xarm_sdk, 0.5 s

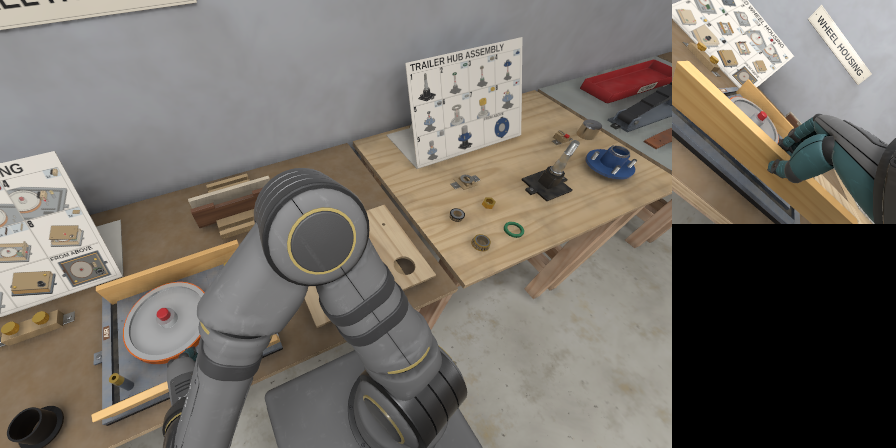R 241 281 906, 37 0 -93, 93 -1 37, 7, tips 13 29 105, 18 48 106, 3 49 105. Base. Camera 8 128 1483, 57 -26 -78, -41 -91 0
arm.set_servo_cartesian([241.0, 281.3, 905.9, 158.2, -0.1, 89.4])
arm.set_gripper_position(74)
arm.move_thumb(12.8, 28.8, 104.6)
arm.move_index(17.7, 47.8, 105.9)
arm.move_middle(3.2, 49.0, 105.1)
base.move(0.0, 0.0, 0.0)

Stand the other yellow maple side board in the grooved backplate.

arm.set_servo_cartesian([263.2, 300.0, 880.5, 156.9, 0.1, 90.0])
arm.set_gripper_position(0)
arm.move_thumb(14.9, 46.4, 98.5)
arm.move_index(16.7, 33.8, 99.9)
arm.move_middle(3.4, 44.3, 102.9)
